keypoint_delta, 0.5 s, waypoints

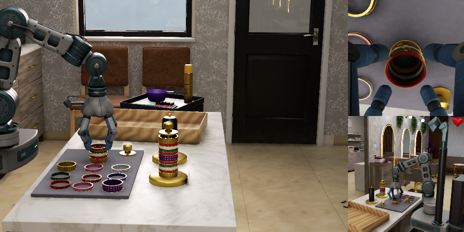R -249 527 1856, 0 100 0, 62 0 78, 69, tips 0 -44 157, 45 0 157, 0 44 157, -44 0 158. Base. Camera 1494, 0 23 97, 100 0 0

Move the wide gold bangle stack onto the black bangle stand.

R500546499497500496503500503t500499501i500500501m500500500r501500500 B500500500
